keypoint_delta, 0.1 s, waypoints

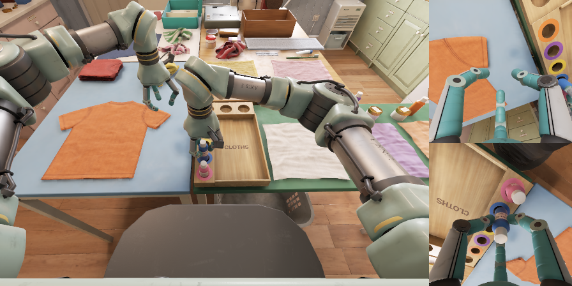R -34 459 341, 1 100 0, -100 1 -1, 25, tips 0 -20 146, 19 11 146, -17 10 146. L -182 413 504, 0 100 0, 100 0 1, 46, tips 0 31 147, 27 -15 147, -27 -15 147. Base. Head 0 52. Camera 553, 0 79 62, 100 0 0

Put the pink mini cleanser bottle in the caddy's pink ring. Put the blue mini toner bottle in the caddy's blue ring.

R500499500488500500517501500t501510496i489492494m510494496 L501500499505499501496499501t500500500i500500500m500500500 B500500500 E499500
